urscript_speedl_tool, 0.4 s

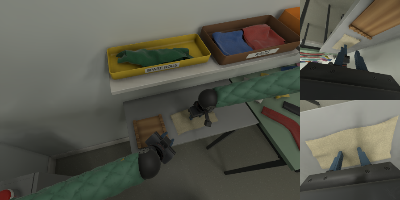R 236 725 335, -1 100 8, -95 1 -31, 44. L 66 625 186, 42 69 59, -68 -19 71, 30. Base. Camera 748, -2 85 52, 100 3 0

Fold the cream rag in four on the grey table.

speedl(in_tool([-0.004, 0.002, 0.022, -0.01, 0.05, 0.00]), a=5) # right
rq_move(152) # right
speedl(in_tool([0.000, 0.000, 0.000, 0.00, 0.00, 0.00]), a=5) # left
rq_move(185) # left
set_base([0.000, 0.000, 0.000])
